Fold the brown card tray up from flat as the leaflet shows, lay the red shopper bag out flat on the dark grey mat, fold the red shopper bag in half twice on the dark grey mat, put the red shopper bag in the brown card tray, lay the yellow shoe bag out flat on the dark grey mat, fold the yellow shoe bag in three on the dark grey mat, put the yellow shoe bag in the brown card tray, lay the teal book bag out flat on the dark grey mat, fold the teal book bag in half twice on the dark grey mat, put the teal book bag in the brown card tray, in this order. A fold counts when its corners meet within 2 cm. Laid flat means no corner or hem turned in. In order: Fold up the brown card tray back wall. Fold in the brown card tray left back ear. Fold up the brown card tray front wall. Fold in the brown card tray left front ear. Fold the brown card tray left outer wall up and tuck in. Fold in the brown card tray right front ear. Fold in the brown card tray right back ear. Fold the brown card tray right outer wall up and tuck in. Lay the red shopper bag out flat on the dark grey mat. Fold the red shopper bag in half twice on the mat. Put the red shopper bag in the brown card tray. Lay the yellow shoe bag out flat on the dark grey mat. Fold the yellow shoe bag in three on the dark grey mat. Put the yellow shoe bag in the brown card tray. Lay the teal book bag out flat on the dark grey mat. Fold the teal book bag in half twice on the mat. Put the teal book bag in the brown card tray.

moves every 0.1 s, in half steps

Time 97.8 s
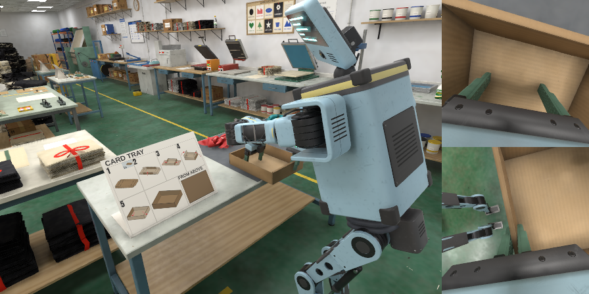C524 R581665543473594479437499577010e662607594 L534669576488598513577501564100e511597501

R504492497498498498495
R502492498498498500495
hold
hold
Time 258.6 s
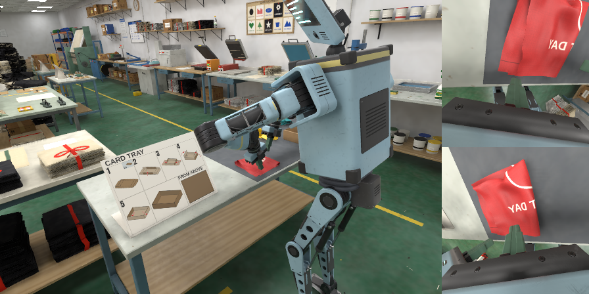C524 R553652573474594478572534561000e632599628 L541661543528593525571463560000e485587467

R496522478 L504508501
R490540463 L510516500
R489548455 L510522500
R489550455 L510522500
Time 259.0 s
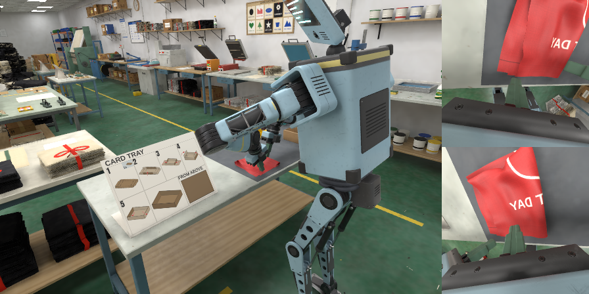C524 R552659566474594478572534561000e629604623 L542664543528593524571463560000e486589468

R492550471 L506522501
R497548486 L504524499
R501536496 L502522500
R500522498 L500518500
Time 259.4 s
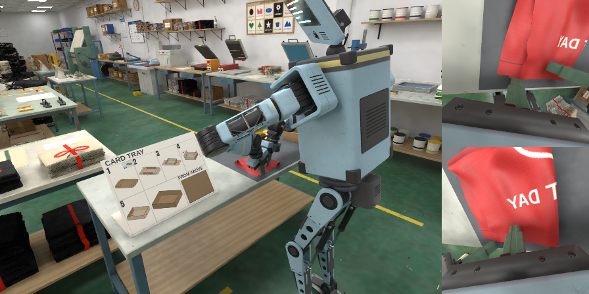C524 R551669562474594478572534561000e628609618 L543669543528593525571463560000e487592469

R500510500
hold
hold
R508506507
